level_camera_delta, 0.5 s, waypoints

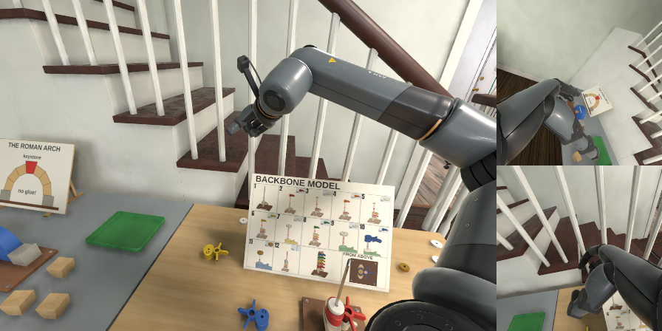R -30 174 554, -70 65 30, 48 12 87, 27, tips 17 17 108, 27 76 110, 6 44 75, -13 40 67. L -564 98 -33, 22 28 94, 97 -10 -20, 96, tips 17 13 122, 29 -106 123, 6 -107 125, -18 -107 121. Base. Head -36 26. Camera 1357, 0 45 89, 100 0 0

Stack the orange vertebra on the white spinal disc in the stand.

R502499499500499500501t500499500i501500500m500500500r500500500 L501500499500500500500 B500500418 E500500
